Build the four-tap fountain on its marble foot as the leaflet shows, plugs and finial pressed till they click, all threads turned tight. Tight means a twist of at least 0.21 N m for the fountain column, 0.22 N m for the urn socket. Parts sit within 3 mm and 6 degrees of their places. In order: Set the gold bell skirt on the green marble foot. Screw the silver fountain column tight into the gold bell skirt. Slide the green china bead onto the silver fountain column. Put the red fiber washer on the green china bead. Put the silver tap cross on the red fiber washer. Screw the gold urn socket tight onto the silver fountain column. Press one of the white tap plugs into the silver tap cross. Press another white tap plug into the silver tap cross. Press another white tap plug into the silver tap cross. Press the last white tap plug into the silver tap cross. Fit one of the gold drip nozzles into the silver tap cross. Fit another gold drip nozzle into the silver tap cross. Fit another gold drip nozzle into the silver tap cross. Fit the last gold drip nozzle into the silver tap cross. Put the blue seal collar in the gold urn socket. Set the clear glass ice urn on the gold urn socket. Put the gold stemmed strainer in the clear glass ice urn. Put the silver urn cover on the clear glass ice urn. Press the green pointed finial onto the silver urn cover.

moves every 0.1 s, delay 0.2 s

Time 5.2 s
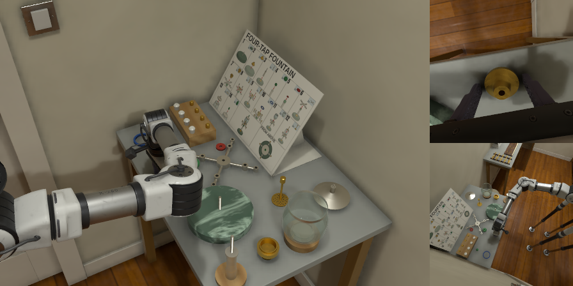C542 R458766498500600501448500586073e480682414

hold
R500500500500500500460
R500500500500500500460
R500500500500500500460
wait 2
R500500500500500500460
R500500500500500500490
R500500500500500500490
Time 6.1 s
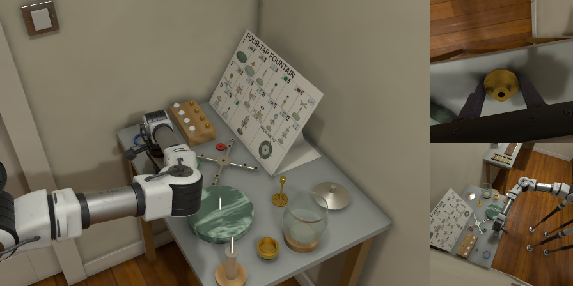C542 R458766498500600501448499586056e480682414

R500500500500500500490
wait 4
R502490499e502499496
R505480497
R514473492
R524470486
R537471479
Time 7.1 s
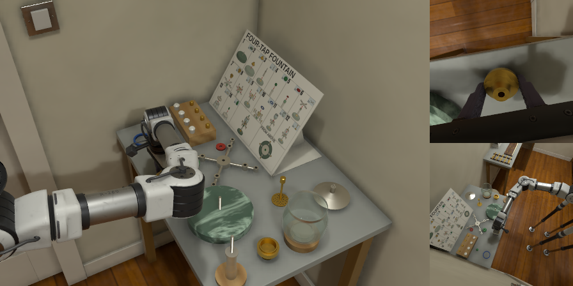C542 R460761497500600501448499585056e481681412

R544475474
R548479472
R549481471499500500500
R550481471
R549481472
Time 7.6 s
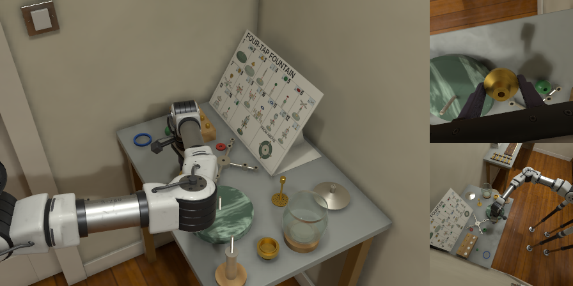C542 R481748485500600501448499585056e487672398

R544484474
R539488477
R529497483
R519504488
R509505494
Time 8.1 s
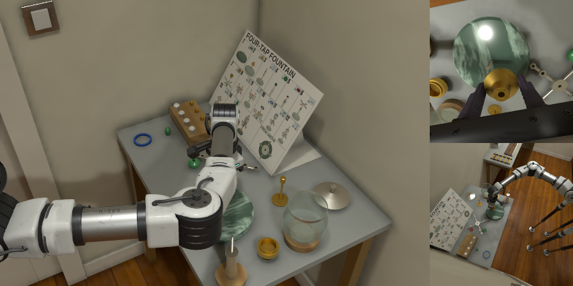C542 R505740471500600500448500586056e489667384

hold
R500500500
hold
R498500500
R490500495e500504492
R482501491e500504486
